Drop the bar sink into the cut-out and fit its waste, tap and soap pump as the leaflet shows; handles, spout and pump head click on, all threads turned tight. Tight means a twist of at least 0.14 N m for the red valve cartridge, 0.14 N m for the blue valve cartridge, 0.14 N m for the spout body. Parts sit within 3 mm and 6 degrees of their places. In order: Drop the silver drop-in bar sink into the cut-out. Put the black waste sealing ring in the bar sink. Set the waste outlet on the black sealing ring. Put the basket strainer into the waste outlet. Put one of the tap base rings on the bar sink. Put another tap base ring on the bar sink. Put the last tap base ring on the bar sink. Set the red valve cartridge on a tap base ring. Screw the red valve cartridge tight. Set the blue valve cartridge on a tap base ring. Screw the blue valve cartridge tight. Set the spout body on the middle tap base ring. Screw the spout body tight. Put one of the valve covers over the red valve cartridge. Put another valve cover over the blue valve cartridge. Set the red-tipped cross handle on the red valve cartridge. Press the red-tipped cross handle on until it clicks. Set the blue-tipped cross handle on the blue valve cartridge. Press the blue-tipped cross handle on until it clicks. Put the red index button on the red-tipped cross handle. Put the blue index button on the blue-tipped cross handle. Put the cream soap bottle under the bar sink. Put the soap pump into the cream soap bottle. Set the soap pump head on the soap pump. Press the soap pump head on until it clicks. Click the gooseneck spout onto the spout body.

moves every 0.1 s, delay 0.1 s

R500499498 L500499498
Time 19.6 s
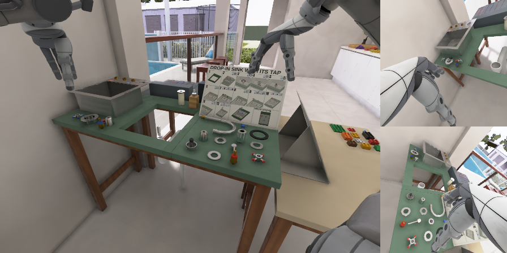C530 R559528377500600500443500582104t509490633i525612635m507613635r489613631e624537318 L421529363500600500557500418104t509510633i525388635m506387635r489387631e392511269 E465530

R500498498 L500498498
R500495498e500495500 L500495498e502497502
R500490498e500491500 L500491498e501492502
R499486498e500486500 L500486498e501488502
R499483498e500483500 L499483498e501484502
R500479498e500479500 L499479498e502481502
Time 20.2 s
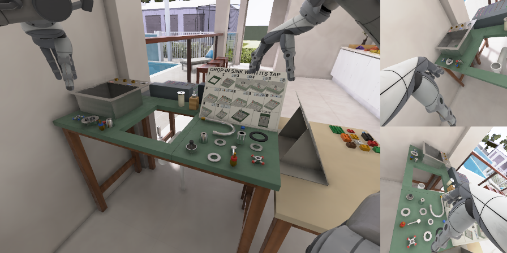C530 R559528377500600500443500582104t509490633i525612635m507613635r489613631e624537318 L421529363500600500557500418104t509510633i525388635m506387635r489387631e392511269 E465530

R500475498e499477500 L500475498e503479502
R500472498e498474501 L500472498e504477502
R500473499e498475501 L500474498e503477502
R500476499e499477500 L500477498e502479502
R499479498e500479500 L500479499e502481502
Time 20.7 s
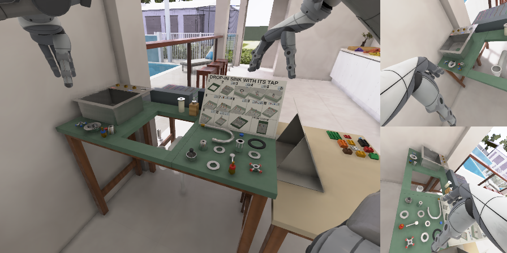C530 R559526377500600500443500582104t509490633i525612635m507613635r489613631e623536318 L421527363500600500557500418104t509510633i525388635m506387635r489387631e393510269 E465530

R499479498e500479500 L500479499e502481502
R500477498e500478500 L500478498e501480502
R500476498e500477500 L500477498e501479501
R500477498e500477500 L499477498e501479501
R499478498e500478500 L499478498e501479502
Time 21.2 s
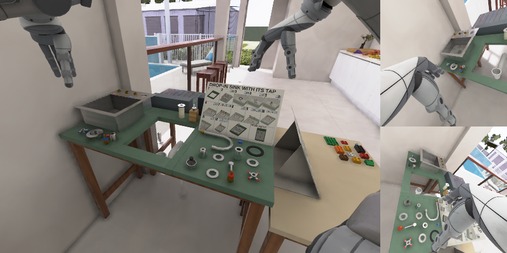C530 R559526377500600500443500582104t509490633i525612635m507613635r489613631e624536318 L421527363500600500557500418104t509510633i525388635m506387635r489387631e393510269 E465530

R499478498e500478500 L500478498e501479502
R500476498e500477500 L500477498e502478502
R500475498e499476500 L500476498e502478502
R500476498e499476500 L500476498e502478502
R499476498e499476500 L500476498e502478502
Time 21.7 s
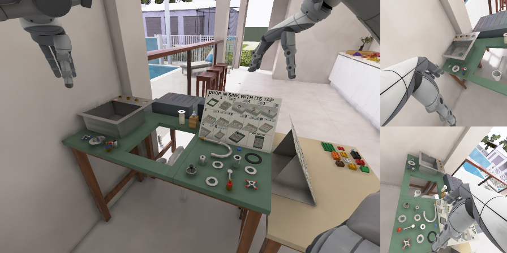C530 R559526377500600500443500582104t509490633i525612635m507613635r489613631e624536318 L421527363500600500557500418104t509510633i525388635m506387635r489387631e393510269 E465530

R500478498e500478500 L499478498e501479502
R500478498e500478500 L499478498e501479502
R500476498e499476500 L500476498e502478502
R499475498e499476500 L500476498e502478502
R499475498e499476501 L500476497e502479502
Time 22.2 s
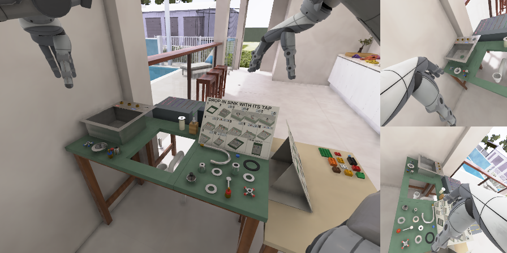C530 R559526377500600500443500582104t509490633i525612635m507613635r489613631e624536317 L421527363500600500557500418104t509510633i525388635m506387635r489387631e393510269 E465530

R500477498e500478500 L499478497e501480502
R500478498e500478500 L499478498e502479502
R500479498e500479500 L500478498e502480502
R499478498e500478500 L500478498e502480502
R500478498e500478500 L500478498e502480502
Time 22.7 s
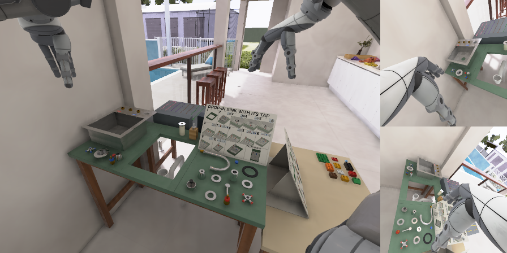C530 R559526377500600500443500582104t509490633i525612635m507613635r489613631e624536318 L421527363500600500557500418104t509510633i525388635m506387635r489387631e393510269 E465530

R500478498e500478500 L500478498e502480502
R500480497e500480500 L500480498e501481502
R499484497e501482500 L500485498e499483502
R499488498e501487500 L499489498e500488502
R500493498e500492500 L499493498e501494502
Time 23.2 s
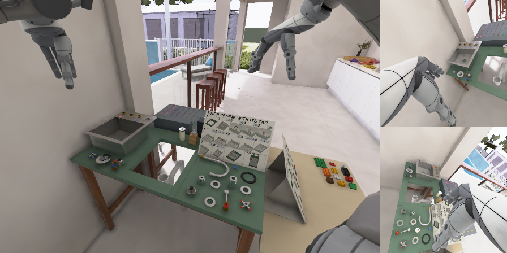C530 R559527377500600500443500582104t509490633i525612635m507613635r489613631e624537317 L421529363500600500557500418104t509510633i525388635m506387635r489387631e392511269 E465530

R500497498
L500497498
hold
hold
hold
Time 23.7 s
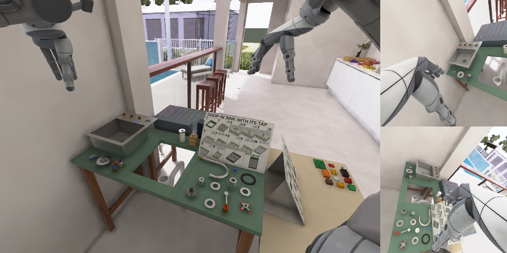C530 R559528377500600500443500582104t509490633i525612635m507613635r489613631e624538317 L421529363500600500557500418104t509510633i525388635m506387635r489387631e392511269 E465530

hold
B504501498
B510503496
B517506493
B523508490
B529510487
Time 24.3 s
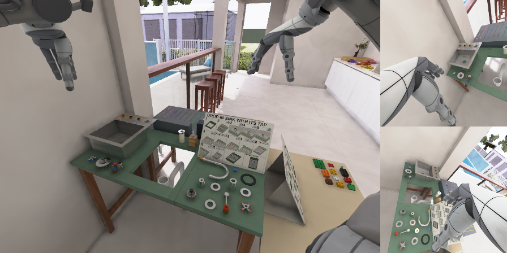C530 R558528377500600500443500582104t509490633i525612635m507613635r489613631e623537318 L421529363500600500557500418104t509510633i525388635m506387635r489387631e391511270 E465530

B534512485
R500498498 B539513483
B543514481
B548515479
B551517477
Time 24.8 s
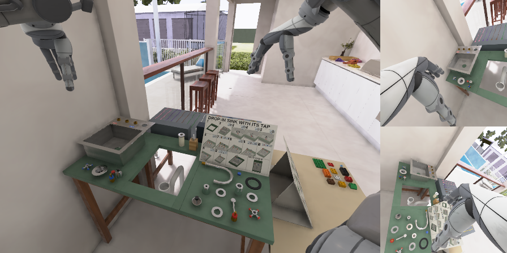C530 R559528377500600500443500582104t509490633i525612635m507613635r489613631e624537318 L421529363500600500557500418104t509510633i525388635m506387635r489387631e392511270 E465530

B554518476
B556518476
L499499497 B557518475
B557519475
B557519475
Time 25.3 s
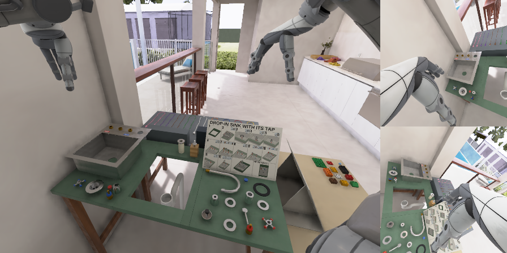C530 R559528377500600500443500582104t509490633i525612635m507613635r489613631e624537318 L421529363500600500557500418104t509510633i525388635m506387635r489387631e392511269 E465530

B556518476
B555518476
B552517477
B550516478
B545515480
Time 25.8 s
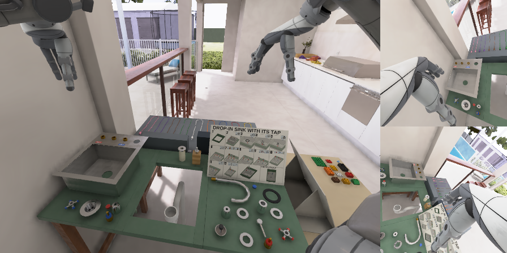C530 R559528377500600500443500582104t509490633i525612635m507613635r489613631e624538317 L421529363500600500557500418104t509510633i525388635m506387635r489387631e392511269 E465530

B541514482
B536512484
B531510486
B526509489
B520507492
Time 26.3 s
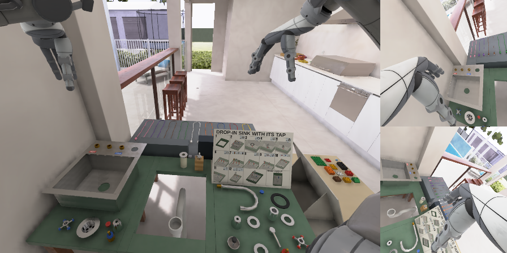C530 R559528377500600500443500582104t509490633i525612635m507613635r489613631e625538317 L422529362500600499557499418104t509510633i525388635m506387635r489387631e393511269 E465530

B513504494
B506502497
hold
hold
hold
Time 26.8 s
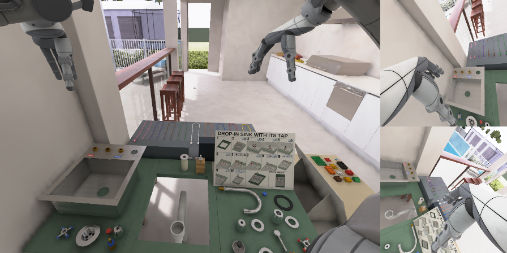C530 R559528377500600500443500582104t509490633i525612635m507613635r489613631e625538317 L422529362500600499557499418104t509510633i525388635m506387635r489387631e393511268 E465530

hold
hold
hold
hold
hold
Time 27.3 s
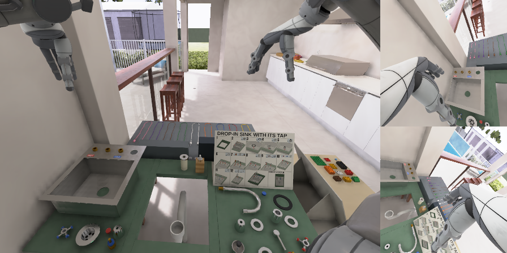C530 R559528377500600500443500582104t509490633i525612635m507613635r489613631e624537317 L421529363500600499557499418104t509510633i525388635m506387635r489387631e392511269 E465530

hold
hold
E503503
E521519
E550544
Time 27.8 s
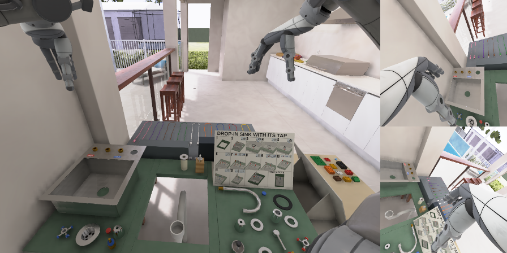C530 R559528377500600500443500582104t509490633i525612635m507613635r489613631e624538317 L421529363500600500557500418104t509510633i525388635m506387635r489387631e392511269 E465530

E576567
E584574
E568560
hold
hold
